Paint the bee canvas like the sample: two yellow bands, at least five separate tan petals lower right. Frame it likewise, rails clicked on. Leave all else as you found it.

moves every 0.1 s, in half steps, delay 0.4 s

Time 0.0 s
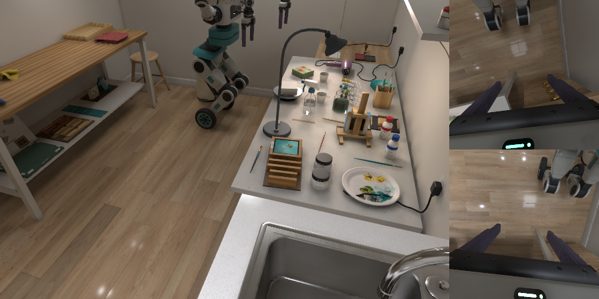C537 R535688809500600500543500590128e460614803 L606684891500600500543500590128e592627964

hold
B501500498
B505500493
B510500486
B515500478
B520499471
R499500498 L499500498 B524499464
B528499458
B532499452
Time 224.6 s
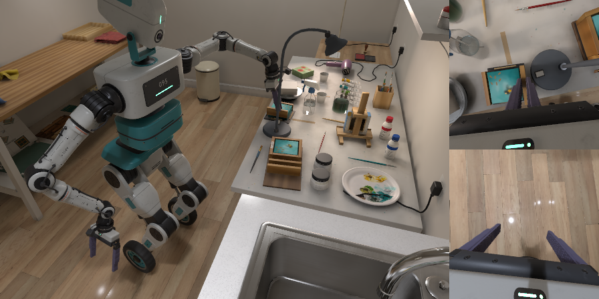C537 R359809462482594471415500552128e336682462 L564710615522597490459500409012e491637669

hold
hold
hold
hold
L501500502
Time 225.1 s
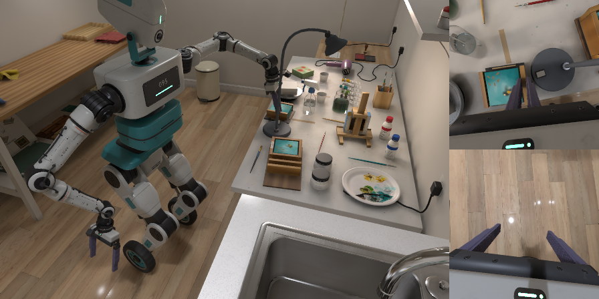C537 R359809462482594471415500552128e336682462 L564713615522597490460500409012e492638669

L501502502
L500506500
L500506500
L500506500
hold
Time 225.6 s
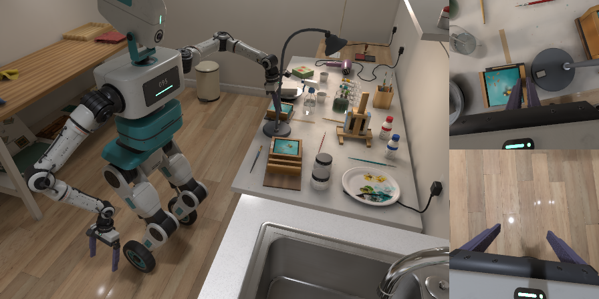C537 R359809462482594471415500552128e336682462 L565713615522597490460500409012e492638669

hold
hold
L500500500500500500508
hold
L500500500500500500510
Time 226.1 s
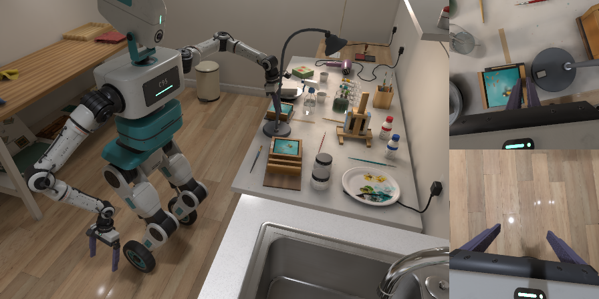C537 R359809462482594471415500552128e336682462 L565715615522597490460500409012e492638669

L500500500500500500509
hold
hold
L500498500
L500494500
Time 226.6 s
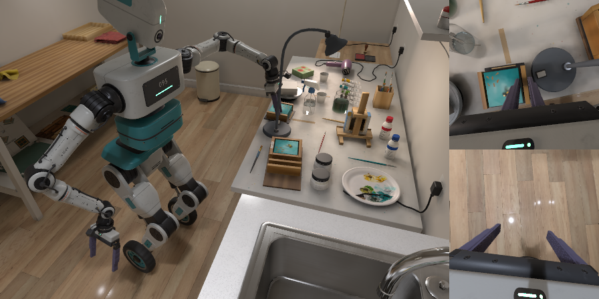C537 R359809462482594471415500552128e336682462 L565715615522597490460500409022e492638669

L496492498502500506500
L491494494506500515500
L487498489511500522500e539504472
L485502489511500526500e546504465
L484506492512500523500e540504467
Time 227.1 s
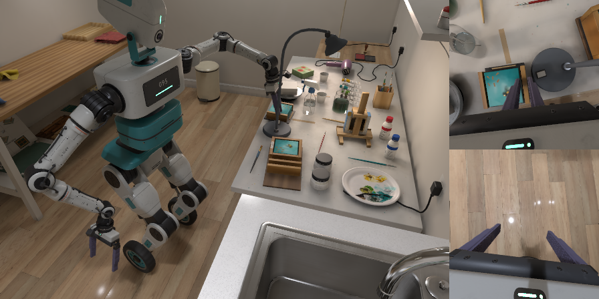C537 R359809462482594471415500552128e336682462 L564714615522597490460500409021e492638669

L488510494508500514500e525504477
L495508496503500508500
L500506500
L500506500
hold
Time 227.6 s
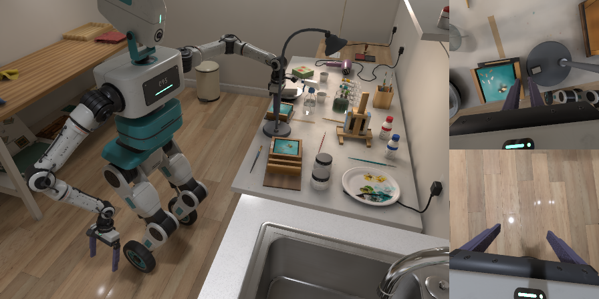C537 R359809462482594471415500552128e336682462 L561714613502600499459500409021e501639662

hold
L500510500
L500514500
L500520500
L500528500
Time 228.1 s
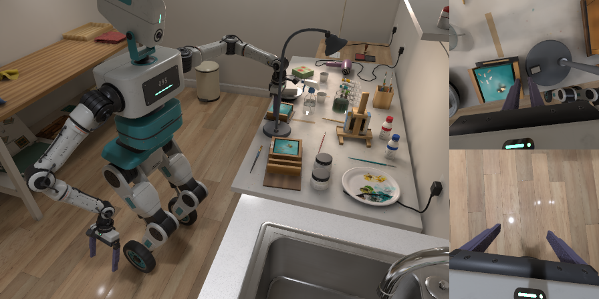C537 R359809462482594471415500552128e336682462 L561715613500600500460500409021e503639660

L500530500
L500534500498500501500
hold
hold
L500526500
